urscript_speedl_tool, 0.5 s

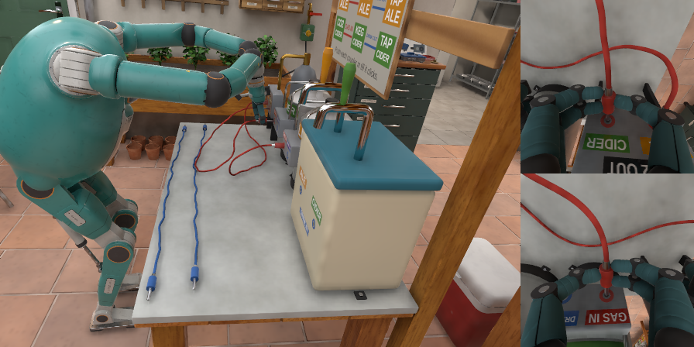R 44 476 1226, 21 97 7, -17 -3 99, 11, tips 0 -15 129, 12 13 130, -12 12 130. L 32 476 1361, 24 97 -3, -7 5 100, 11, tips 0 16 129, 12 -13 129, -12 -12 130. Base. Camera 1359, 4 49 87, 100 -8 0

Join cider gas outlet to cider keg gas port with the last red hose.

speedl(in_tool([-0.056, -0.004, 0.013, 0.00, 0.00, 0.00]), a=5) # right
rq_move(255) # right
set_thumb([0.000, 0.000, 0.000]) # right
set_index([0.000, 0.000, 0.000]) # right
set_middle([0.000, 0.000, 0.000]) # right
speedl(in_tool([-0.056, 0.002, 0.013, 0.00, 0.00, 0.00]), a=5) # left
rq_move(255) # left
set_thumb([0.000, 0.000, 0.000]) # left
set_index([0.000, -0.001, 0.003]) # left
set_middle([0.000, 0.000, 0.000]) # left
set_base([0.000, 0.000, 0.000])
